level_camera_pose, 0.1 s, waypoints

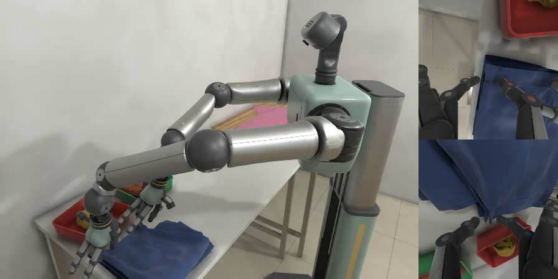R -227 685 821, -33 94 -13, -54 -30 -79, 30, tips 0 -25 145, 23 99 132, 0 23 147, -23 102 129. L -322 687 676, -13 97 20, 52 -11 85, 30, tips 0 25 145, 23 -102 129, 0 -23 147, -23 -100 132. Base. Camera 764, 0 41 91, 100 0 0
R443671455467594487446470421030t500500500i500500500m500500500r500500500 L419672419487597520552489585030t500500500i500500500m500500500r500500500 B500500500

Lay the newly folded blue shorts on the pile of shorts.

R446658456467594487446470421031i500503497 L421659416487597520552489585031r500497497
